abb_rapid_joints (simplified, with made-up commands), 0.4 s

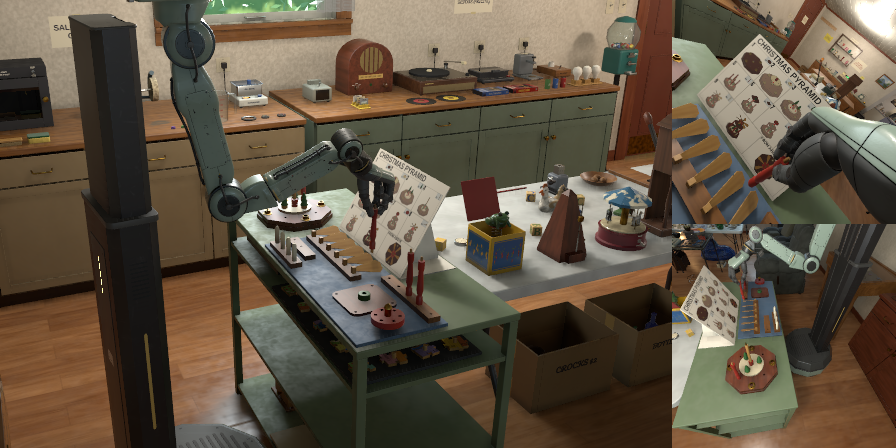R joints 15 5 113 19 -81 -27, 585 -51 999, 6 1 -100, 97 25 6, 7, tips 20 43 148, 31 69 149, 8 69 150, -14 52 67. Torso joints 786. Base. Camera -529 -1707 1772, 47 79 -38, 86 -51 1
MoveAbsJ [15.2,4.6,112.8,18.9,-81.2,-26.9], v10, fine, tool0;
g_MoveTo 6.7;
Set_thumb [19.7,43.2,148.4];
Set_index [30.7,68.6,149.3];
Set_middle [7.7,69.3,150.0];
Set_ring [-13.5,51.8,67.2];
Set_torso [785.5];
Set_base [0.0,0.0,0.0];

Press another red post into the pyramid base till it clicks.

MoveAbsJ [0.4,4.7,114.4,9.8,-79.3,-14.3], v300, fine, tool0;
g_MoveTo 0.0;
Set_thumb [20.7,59.0,143.4];
Set_index [29.0,62.7,147.7];
Set_middle [7.4,60.6,146.1];
Set_ring [-13.5,51.8,67.1];
Set_base [-0.1,0.0,0.0];
